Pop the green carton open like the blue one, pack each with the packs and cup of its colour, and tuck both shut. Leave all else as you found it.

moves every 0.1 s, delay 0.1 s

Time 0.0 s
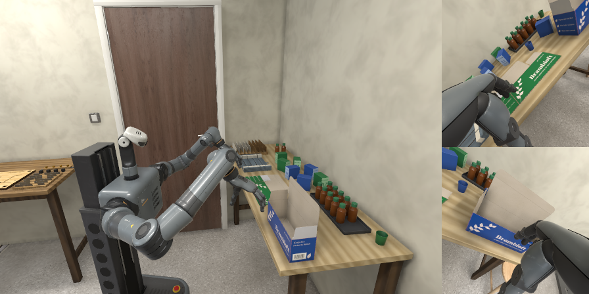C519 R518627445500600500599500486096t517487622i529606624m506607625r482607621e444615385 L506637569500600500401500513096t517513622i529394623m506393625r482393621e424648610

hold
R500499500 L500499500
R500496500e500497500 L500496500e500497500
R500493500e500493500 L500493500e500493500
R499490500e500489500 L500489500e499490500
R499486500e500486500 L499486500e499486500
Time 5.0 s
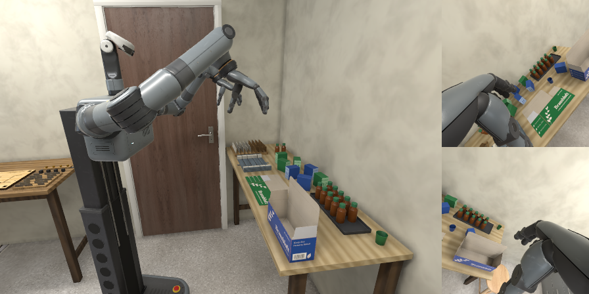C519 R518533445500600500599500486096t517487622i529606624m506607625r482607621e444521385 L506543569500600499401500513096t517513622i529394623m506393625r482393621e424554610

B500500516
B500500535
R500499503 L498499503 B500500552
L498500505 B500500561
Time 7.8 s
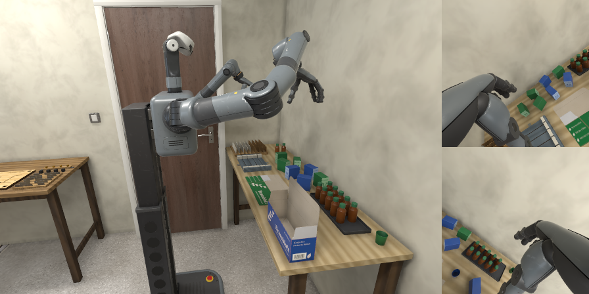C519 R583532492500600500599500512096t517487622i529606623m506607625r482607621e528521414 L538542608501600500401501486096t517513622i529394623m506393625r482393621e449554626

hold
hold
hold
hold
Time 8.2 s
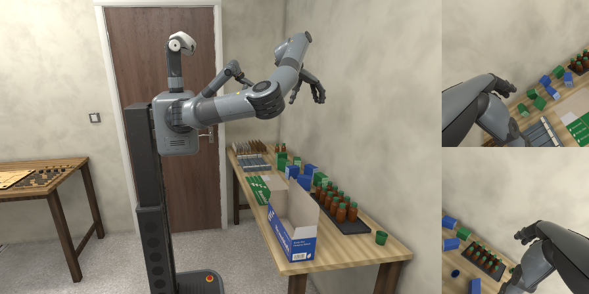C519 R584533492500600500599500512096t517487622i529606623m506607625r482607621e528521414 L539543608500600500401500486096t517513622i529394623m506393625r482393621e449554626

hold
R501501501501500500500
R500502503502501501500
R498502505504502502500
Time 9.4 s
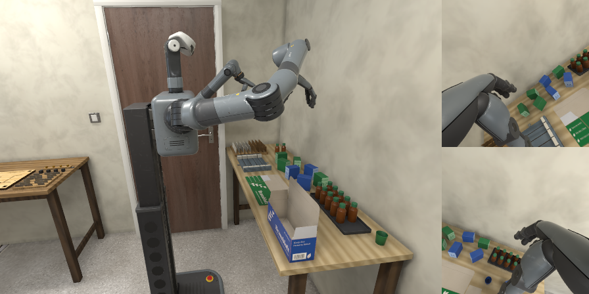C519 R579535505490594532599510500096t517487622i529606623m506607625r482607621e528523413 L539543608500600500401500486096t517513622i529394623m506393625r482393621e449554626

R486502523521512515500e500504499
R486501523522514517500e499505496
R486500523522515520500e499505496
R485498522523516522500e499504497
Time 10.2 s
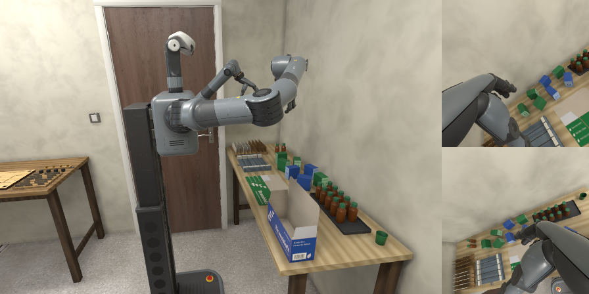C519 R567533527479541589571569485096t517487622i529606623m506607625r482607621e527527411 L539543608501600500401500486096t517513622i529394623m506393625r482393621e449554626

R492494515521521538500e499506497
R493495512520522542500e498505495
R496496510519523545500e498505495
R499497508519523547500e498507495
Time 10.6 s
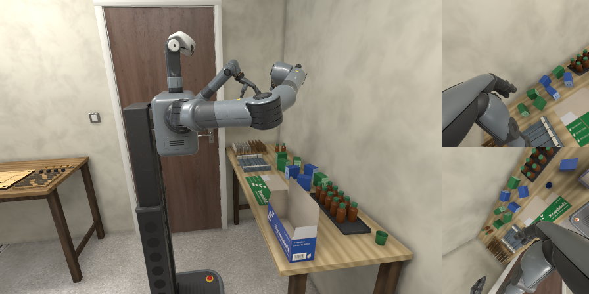C519 R564530534499501600518598499096t517487622i529606623m506607625r482607621e527529410 L539543608500600500401500486096t517513622i529394623m506393625r482393621e449554626

R501498508518522550500e499506497
R505499508518523552500e500506499
R509500508519524554500e500504500
R514503508521525556500e500503500
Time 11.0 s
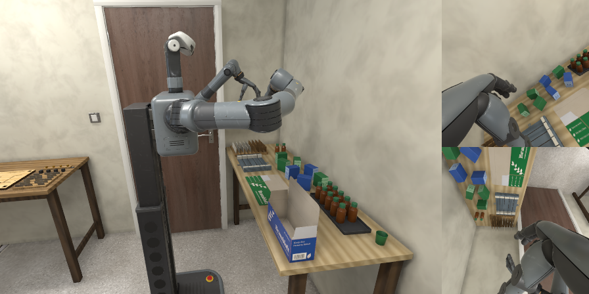C519 R566528538540486591452581533096t517487622i529606623m506607625r482607621e527531409 L539543608501600500401500486096t517513622i529394623m506393625r482393621e449554626

R519506507522527557500e501502502
R524510505523529557500e502502502
R527515503524529557500
R529522503525529557500
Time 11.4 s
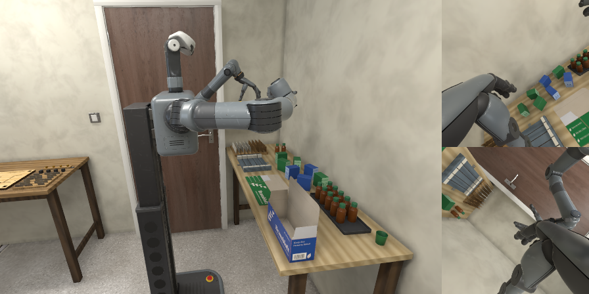C519 R576531539576510564435507576096t517487622i529606623m506607625r482607621e527532409 L539543608501600500401500486096t517513622i529394623m506393625r482393621e449554626

R528529503525530556500
R526537501524531555500e507513514
R522544499523531553500e507515515
R517550496521532550500e507515516
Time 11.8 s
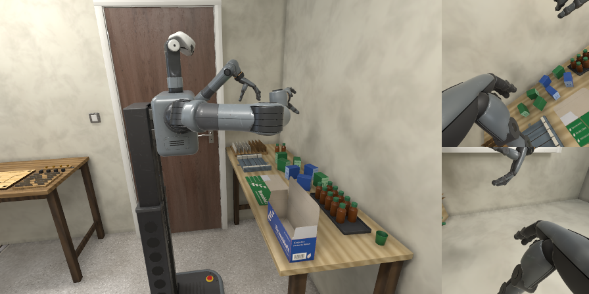C519 R589545539571556542498441581096t517487622i529606623m506607625r482607621e530536414 L539543608500600500401500486096t517513622i529394623m506393625r482393621e449554626

R511556493518534546500e506515516
R504559491515535543500e505515516
R497559489512535539500e504516516
R491559486508534535500e503515515
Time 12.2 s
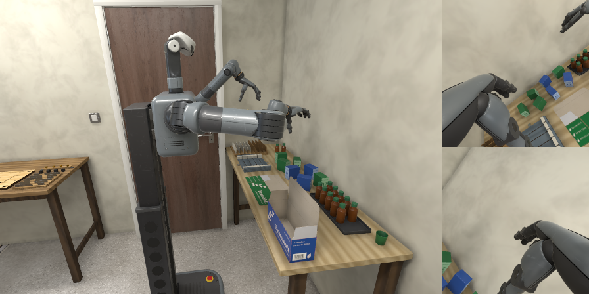C519 R593571536539585536574448542096t517487622i529606623m506607625r482607621e532542421 L539543608500600500401500486096t517513622i529394623m506393625r482393621e449554626

R485557484505533531500e503512515
R481553482501532527500e503510516
R477548481498531523500e502511515
R475542481497529520500e501510513
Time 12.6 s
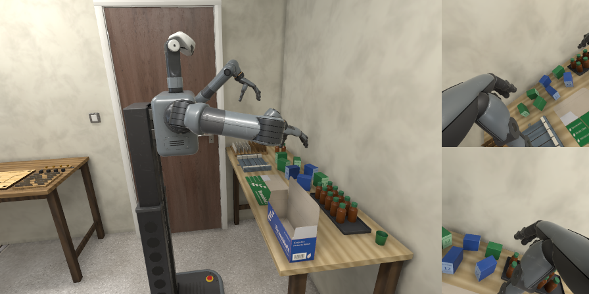C519 R586596529512594532599490493096t517487622i529606623m506607625r482607621e534548427 L539543608500600500401500486096t517513622i529394623m506393625r482393621e449554626

R473537481495526517500e501509513
R473531481493523514500e501507512
R474526482492520511500e500508510
R477521484492517509500e500507509
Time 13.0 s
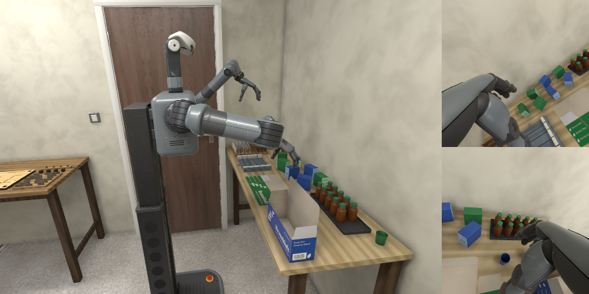C519 R574613520498597525587514453096t517487622i529606623m506607625r482607621e534552432 L539543608500600500401500486096t517513622i529394623m506393625r482393621e449554626

R480516486493514507500e500506508
R483512488494512505500e500505507
R485509490494509504500e500503506
R488507492495507503500
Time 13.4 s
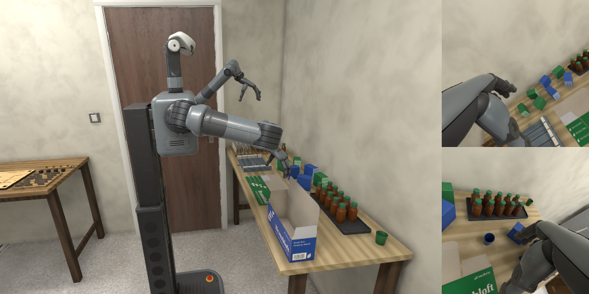C519 R564621513492598516572517433096t517487622i529606623m506607625r482607621e534555434 L539543608500600500401500486096t517513622i529394623m506393625r482393621e449554626

R492504495497505502500
R496502497498502501500
hold
hold
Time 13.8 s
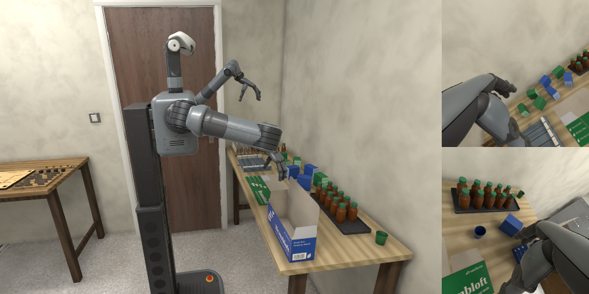C519 R560623511490599512566516427096t517487622i529606623m506607625r482607621e534556436 L539543608501600500401500486096t517513622i529394623m506393625r482393621e449554626

hold
Rm500498500
Rm500481499r501490501
Rm500456486r504458495
Ri500499500m500445464r505437468
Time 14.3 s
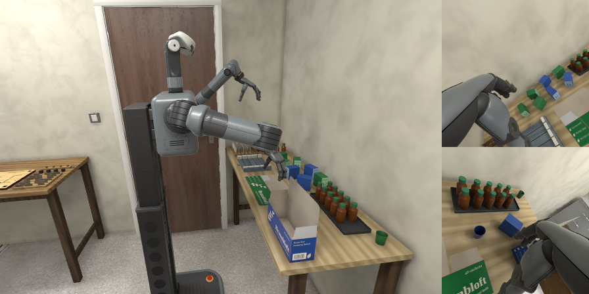C519 R560623511490599511567516427096t517487622i529606623m506594624r483599622e534556436 L539543608500600500401500486096t517513622i529394623m506393625r482393621e449554626

Rm500459458r503450449
Rm500483470r501478455
Rm500496487
Rm500499494r500500492
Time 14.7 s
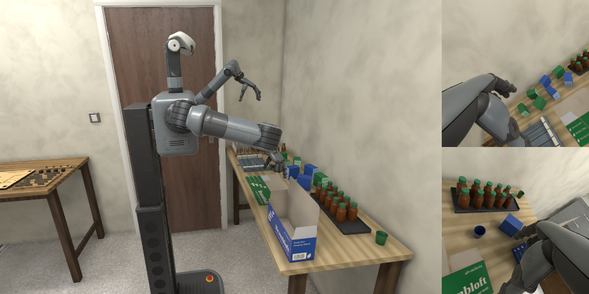C519 R560623511490599511567516427071t517487622i529605624m506544581r487540571e534556436 L539543608500600500401500486096t517513622i529394623m506393625r482393621e449554626

Ri500499501m500500495 Lm500501500r500501500
R500509500t500506502i499489502 L503508499500501500500t500495502i499506501m500506500r501506500
R499522500t500511502i498484500 L507520497500503500500t500489502i499511501m500512500r501511500
R499536500501500500500t500512501i499487498 L512532494499505499500i499512501m500512500r501512500
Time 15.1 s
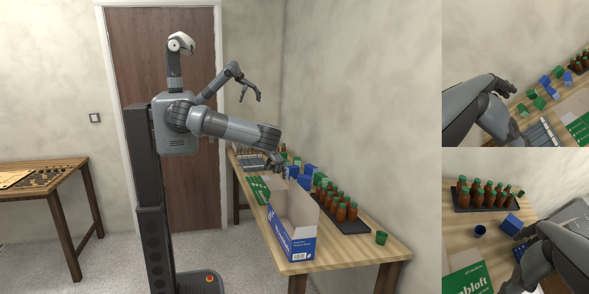C519 R560626511489599511566516427064t517490623i528598625m506544575r487540567e534557436 L540545607501600500401500488096t517510623i529398625m506397625r482397621e449555626

R501547500t500511499i499490492e494519506 L516542491499506499500t500489500i499512500m500512500r501512500
R501553500t500510494i499489486e493520509 L518546489500508499500t500490500i499512500m500512500r501512500
R500554500t500512487i499489487e492522512 L519547487500510499500t500490500i499511500m500512500r501512500
R500548501t500511485i499490492e492520513 L518547485499512499500t500489500i499511500m500512500r501512500
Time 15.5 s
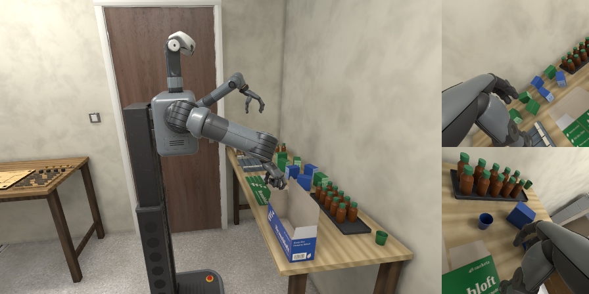C519 R560647511489599512566516427039t517506621i527579614m506544575r487540567e531565439 L547563603501600499400501498065t517496624i527415625m506413625r484413621e447562624

R499539501t500510490i499490498 L518545484499513498500t500490500i499512500m500512500r501512500
R499524501t500510496i500495500 L518545483500515498500t500490500i499511500m500511500r501511500
R499510500t500510499i500495500 L518545482500516499500t500491500i499506500m500505500r500505500
R500501499500501500500t500504500i500496500 L518544481500517499500t500501500m500501500r500503500
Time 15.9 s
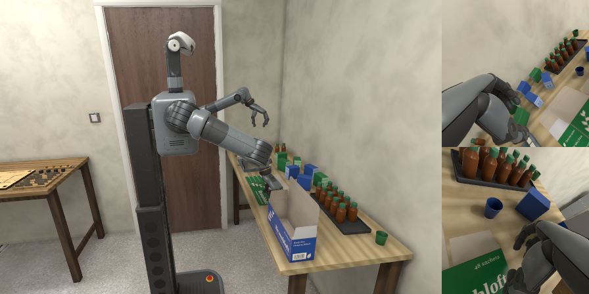C519 R560662511489599512567516427020t517520608i526570609m506544575r487540567e528572444 L555584596502600498402503519039t517483624i526429625m506428625r485428621e448569622

L517545481500518499500t500490498i499507498m500505499
R501500500500500500500t500501500 L517545482501518499500t500498500i500501500m500502500
Rt500502500 L516546482501517500500t500498500m500501500
Rt500503500 L515546483500517500500t501489498i500504499m500503499
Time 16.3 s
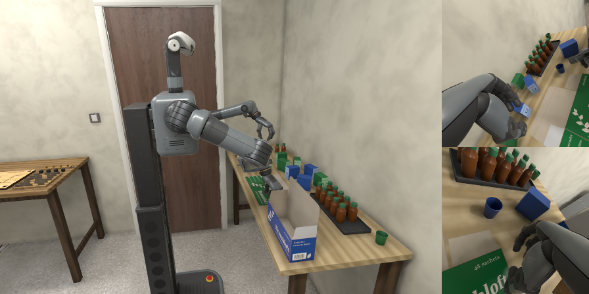C519 R560662511489599512566516427015t517524608i526566609m506544575r487540567e528573444 L563604588502600498411503545030t517478623i525432624m506431624r485429621e454575618

Rt500502499i500497499r500500499 L515546484500517499500t500498500i500499500m500499500
Ri500501500r500501500 L515546485501516499500
Ri500501500r500500501 L514547486501515500500
Rr500500501 L514548488501514500500
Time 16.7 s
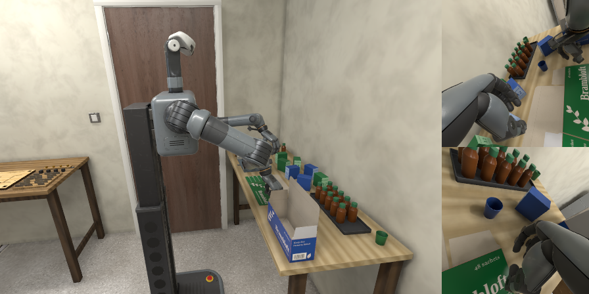C519 R560662511489599512566516427012t517526607i526565609m506544575r487541566e528573444 L569625581502600499425502566028t517475623i526431625m506430624r485429621e463581613

L514549489501514500500i500499500
L513548489501513500500
L513548490501512500500
L511543492500510500500
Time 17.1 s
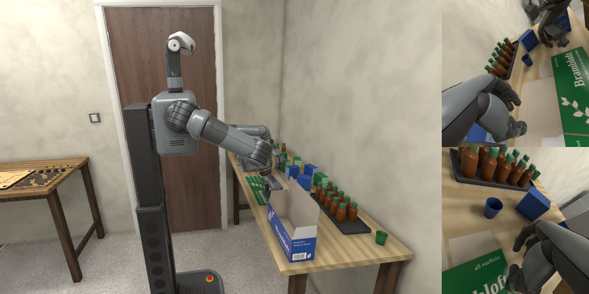C519 R560662511489599512566516427012t517526607i526566609m506544575r487540567e528573444 L575646576500600500440501580030t517476624i526430625m506430624r485429621e474586605

L508536495500508500500
L505523497501505500500
L502509499
hold
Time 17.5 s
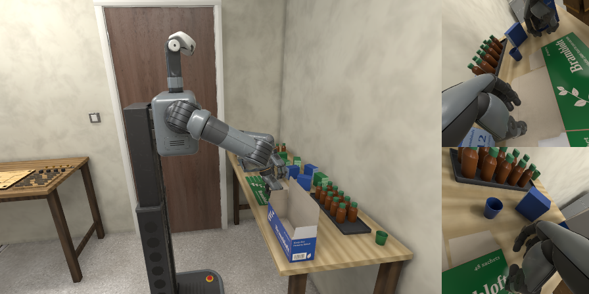C519 R561662511489599512566516427012t517526607i526566609m506544575r487540567e528573444 L578660574500600500448500586030t517476624i526430625m506430624r485429621e483588596

hold
hold
hold
L501508500
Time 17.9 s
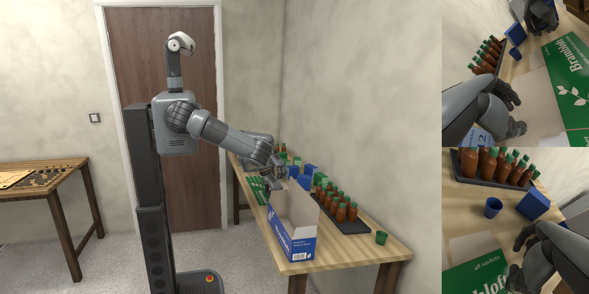C519 R560662511489599512566516427012t517526607i526566609m506544575r487540567e528573444 L578660574500600500448500585030t517476624i526430625m506430624r485429621e483588596

L501516500
L501517499
L500515499500499500500
L500512500
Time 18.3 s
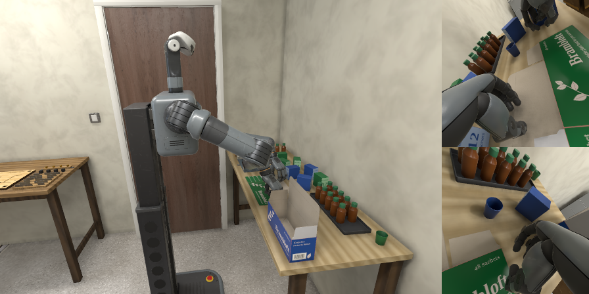C519 R560662511489599512566516427012t517526607i526566609m506544575r487540567e528573444 L579666574500600500448500585030t517476624i526430625m506430624r485429621e485589594

L500509500
hold
R500500500
hold
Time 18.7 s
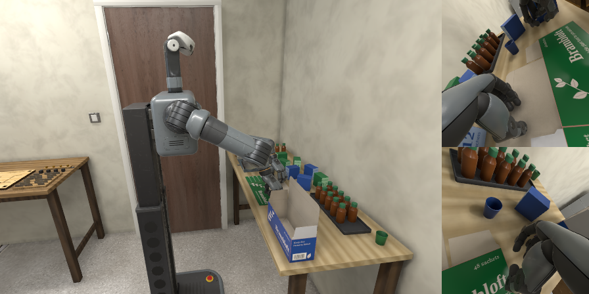C519 R560661511490599512566516427012t517526607i526566609m506544575r487540567e528573444 L579668574500600500447500585030t517476623i526430625m506430624r485429621e486589592

Lt499500500
R501502500
R502507499
R502513498
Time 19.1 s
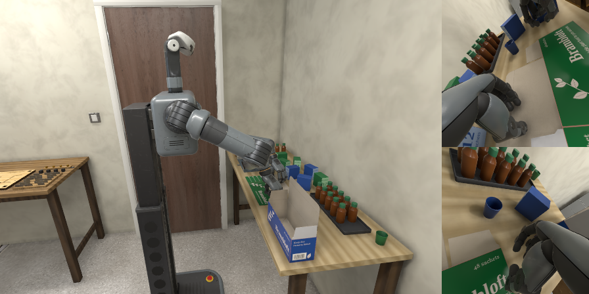C519 R560662511490599512566516427012t517526607i526566609m506544575r487540567e528573444 L579668574500600500447500585030t517476623i526430624m506430624r485429621e486589592

R502516497
R503517497500501500500
R502516498
R501514500
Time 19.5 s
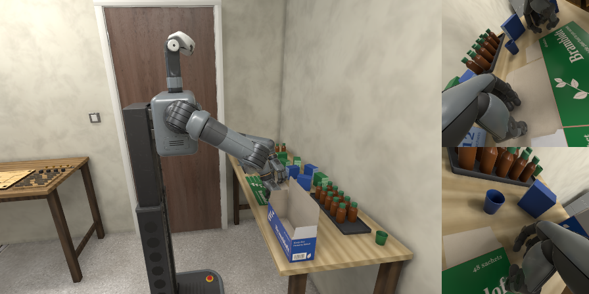C519 R561669509489599512565516426012t517526607i526566609m506544575r487540567e526576445 L579668574500600500447500585030t517476623i526430624m506430624r485429621e486589592

R501510501 Lt498500500
R501506501
R500504503
R499503506
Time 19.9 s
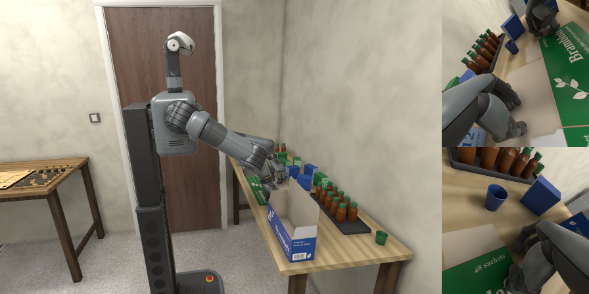C519 R561672509490599512565515426012t517526607i526565608m506544575r487540567e525578447 L579668574500600500447500585030t517476623i526430624m506430624r485429621e486589592

R499503508
R499503508i500502502 Li500499501
R499503507
R499503505e501498505
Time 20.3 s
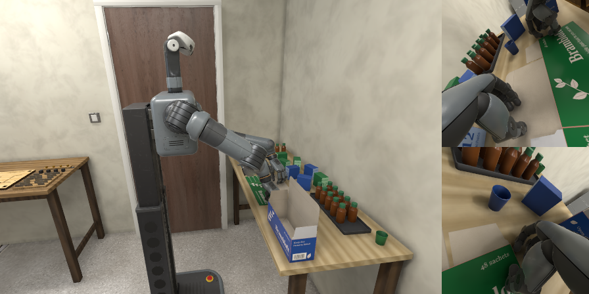C519 R561672512490599512565515426012t517526607i526566608m506544575r487540567e524578449 L579668574500600500447500585030t516477623i526431625m506430624r485429621e486589592

R499502504
Ri500501502 L500505501
R500500503 Lt500500501i500498500
R500498503 Lt501500500i500497500
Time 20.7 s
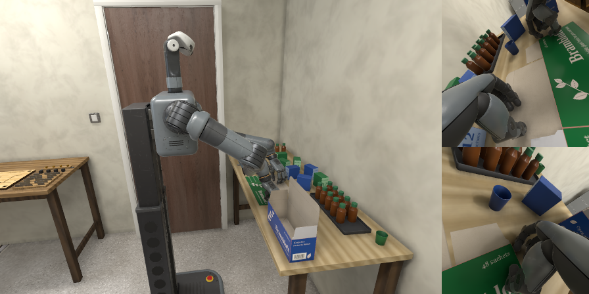C519 R561672512490599512565515426013t517526607i526567609m506544575r487540567e525578450 L579668574500600500447500585030t516477624i525431625m506430624r485429621e486589592

R501495502
R501492502
R501488503i500498500
R500485505
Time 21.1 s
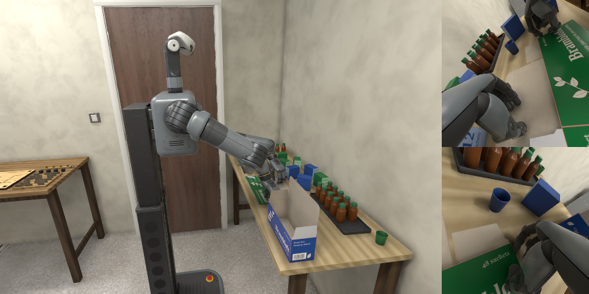C519 R561669512490599512565516426013t517526607i526568611m506544575r487540567e525577449 L579668574500600500447500585030t516476623i526430625m506430624r485429621e486589592

R500482507i500497499
R500480510
R499479514i500496498 Lt501500500
R498479517i500496498e505490510 Lt501500501
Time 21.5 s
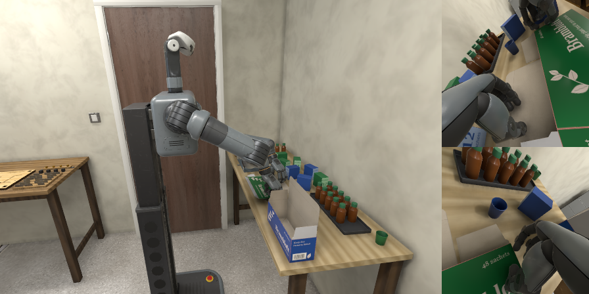C519 R560661515490599512565516426013t517526607i526568610m506544575r487540567e527574448 L579668574500600500447500585031t516477623i526430625m506430624r485429621e486589592

R498481520
R497484522 Lt502500501
R497487523
R497489523
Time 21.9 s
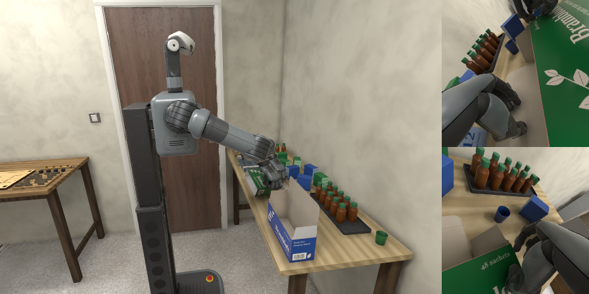C519 R560653523490599512565516426012t517526607i526565608m506544575r487540567e528571453 L579668574500600500447500585031t517477624i526429625m506430624r485429621e486589592

R497492523 Li500501500
R497495522 Lt501500500
R498497518t500501501
R499499514i500500499
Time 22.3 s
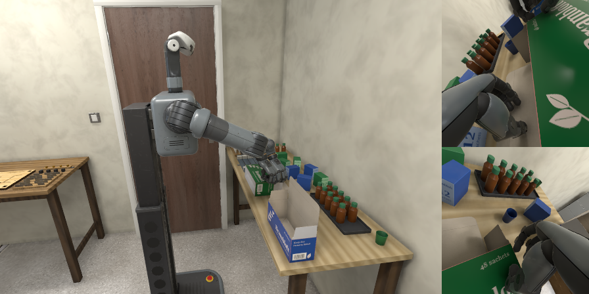C519 R558649532489599512565516426012t517526607i526565609m506544575r487540567e527570460 L579668574500600500447500585030t517476624i526429625m506430624r485429621e486589592

R500500509i500501500 Li500501500
R500500503 Lt501500499
R501499495i500501501
R503496489t500499500 Li500501500
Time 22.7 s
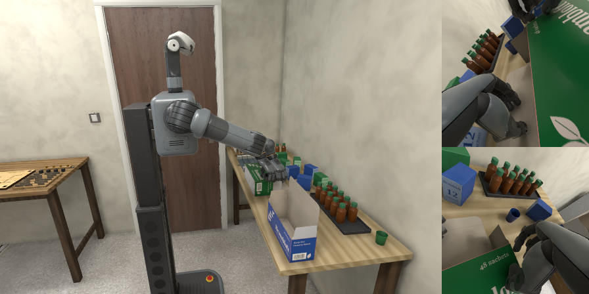C519 R558649535489599512565516426011t517527608i526566609m506544575r487540567e526570464 L579668574500600500447500585031t517477624i526430625m506430624r485429621e486589592

R504489483e509492481 Lt501500500
R503483482e510489479
R502488488
R501496496
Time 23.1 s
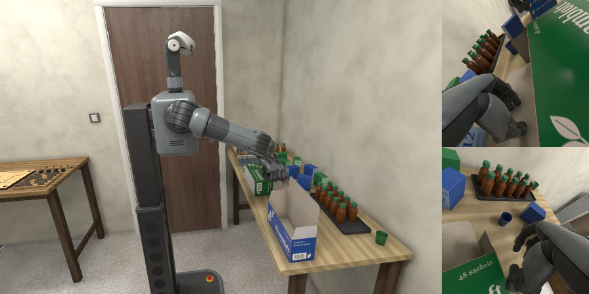C519 R559643528490599513565516426012t517527608i526566609m506544575r487540567e529568457 L579668574500600500447500585031t517477623i526430625m506430624r485429621e486589592

hold
Lt500499500
hold
Lt500500501
